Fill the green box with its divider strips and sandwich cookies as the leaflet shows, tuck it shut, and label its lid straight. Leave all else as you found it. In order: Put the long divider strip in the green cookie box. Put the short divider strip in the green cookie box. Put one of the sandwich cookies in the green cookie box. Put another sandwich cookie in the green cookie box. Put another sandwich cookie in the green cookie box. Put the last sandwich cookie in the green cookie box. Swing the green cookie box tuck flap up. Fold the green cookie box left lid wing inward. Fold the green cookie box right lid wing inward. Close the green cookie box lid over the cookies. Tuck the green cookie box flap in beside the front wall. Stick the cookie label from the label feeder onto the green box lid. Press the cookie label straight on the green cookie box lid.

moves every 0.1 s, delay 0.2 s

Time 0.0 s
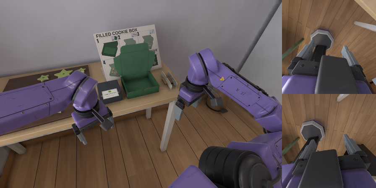C544 R543608336500600500579500561094e609590300 L459613315500600500579500561094e411539249 E462544

hold
R500498500 L500498500
R500492500e500492500 L500492500e500492500
R500483500e500483500 L500483500e500483500
R500474500e500474501 L500473500e500474500
R500467499e500470502 L500468499e500471499
R500467499e500470502 L500468499e500471499
R500469499e500471501 L500470500e500472499
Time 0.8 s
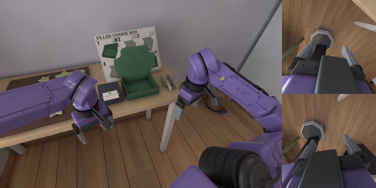C544 R543607336500600500579500561094e609590301 L459612315500600500579500561094e411539248 E462544

R500474500e500474500 L500474500e500474500
R500476500e500475500 L500475500e500474500
R500476500e500475500 L500475500e500475500
R500476500e500475500 L500475500e500475500
R500479500e500478498 L500479500e499477501
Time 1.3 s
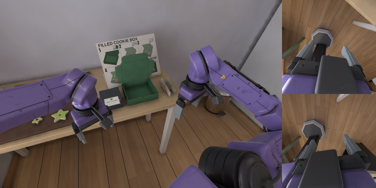C544 R543606336500600500579500561094e609588301 L459611315500600500579500561094e411537248 E462544

R500487500e500485498 Le499483501
hold
hold
L500499500
hold
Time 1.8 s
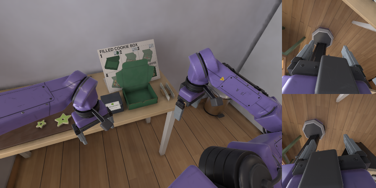C544 R543608336500600500579500561094e609591300 L459613315500600500579500561094e411539249 E462544

hold
hold
hold
R499500503502498500500
R499501508504496499500
R499501514507494498500
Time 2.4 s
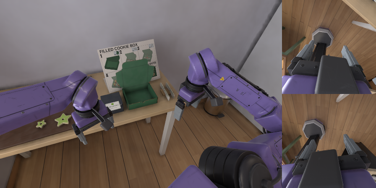C544 R543608336500600500579500561094e609591300 L459612315500600500579500561094e411539249 E462544

R499501520509491497500
R499500526512488496500
R498500531514485495500
R496498536516483495500
R494496542519480493500e497492508
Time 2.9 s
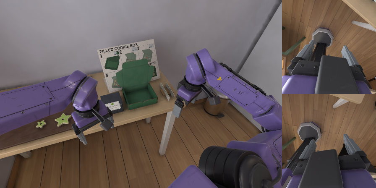C544 R543608344503599512571489570094e608590302 L459612315500600500579500561094e411539249 E462544

R491493546521478492500e498491508
R488490550524475490500
R483486552526472489500
R478481553528469487500
R472477552529467485500
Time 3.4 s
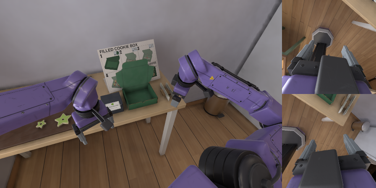C544 R539606365505589545539456581094e606586307 L459613315500600500579500561094e411539249 E462544

R465473550531465482500
R458469547533463480500
R450466541534460478500
R443464533536459477500
R436464524537458476500
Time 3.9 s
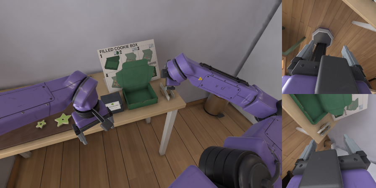C544 R526596385495564577489423563094e603582313 L459613315500600500579500561094e411539249 E462544

R430465513539457474500
R426466502541456473500
R423468490543456472500
R423472480544457473500
R426475470546457473500
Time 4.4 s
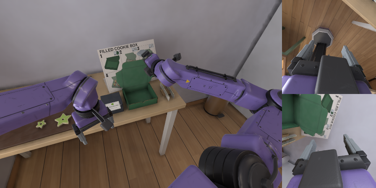C544 R494579393453521586435426483094e599577319 L459613315500600500579500561094e411539249 E462544

R431480463548458473500
R437486456550458473500
R444495453551459474500
R453503451551460474500
R462514452551460474500
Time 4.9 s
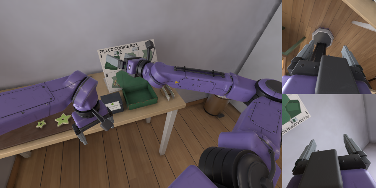C544 R464571377412500548452493413094e592572325 L459613315500600500579500561094e411539249 E462544

R472523454551461474500
R483534458549461473500
R493542464547462473500
R503548472544463472500
R512552481542464472500
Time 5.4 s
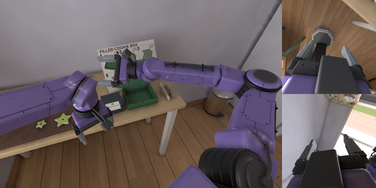C544 R452582358402521498516566426094e585567330 L459613315500600500579500561094e411539249 E462544

R520552490539465472500
R527551499536466472500e482489508
R532546506533467472500e482491508
R536542513530469472500e483492507
R538535518527471473500e483491506
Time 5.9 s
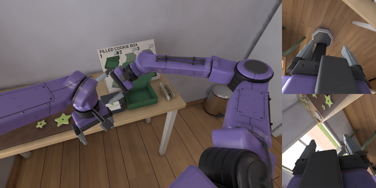C544 R460602354424561477565575486094e578562334 L459613315500600500579500561094e411539249 E462544

R540529522524474474500e484491505
R539523524521476475500e486491504
R537516526519478476500e486492504
R534511525516481478500e487494504
R531506524514483480500e489495503
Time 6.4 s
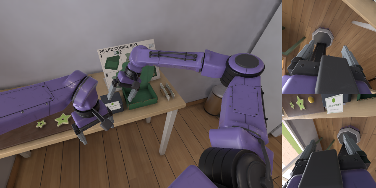C544 R478616363467593484582536545094e571558336 L459612315500600500579500561094e411539249 E462544

R527503521511486483500e491495502
R523501519510488485500e491495502
R518500515507491488500e494496501
R513499512506493490500e494497501
R509499508
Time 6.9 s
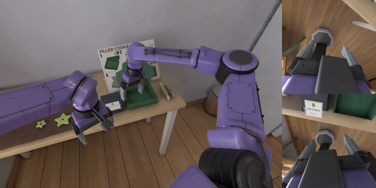C544 R489618372492600496576508565094e568556337 L459612315500600500579500561094e411539249 E462544

R504499504502498496500
hold
hold
hold
B501500499
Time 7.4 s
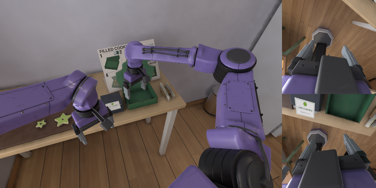C544 R492618374500600500573500569094e566555337 L459612315500600500579500561094e411539249 E462544

B507500493
R500500500 B518500481
R500501501 B532499466
R500502504 B545498453
R500503505 B555497443
